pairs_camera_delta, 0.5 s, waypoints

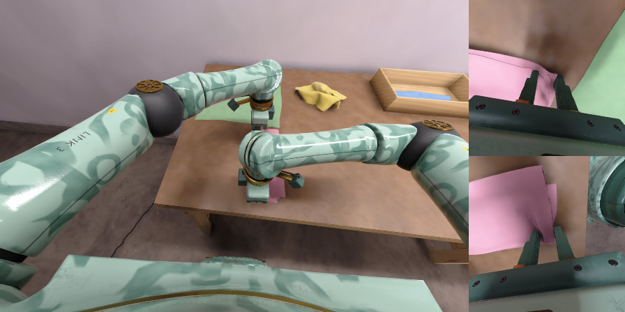R 55 102 489, 1 51 86, -5 86 -51, 27. L 77 -84 608, -1 58 81, 5 -81 58, 29. Base. Camera 481, 0 -54 -84

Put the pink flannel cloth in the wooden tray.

R: position x=+0 y=-2 z=+4 rotation rx=-0.3 ry=+0.0 rz=+0.1 grip=-17 | L: position x=+0 y=+7 z=+0 rotation rx=+0.7 ry=+0.3 rz=-0.3 grip=-19 | base forward=+0 left=+0 turn_left=+0.0
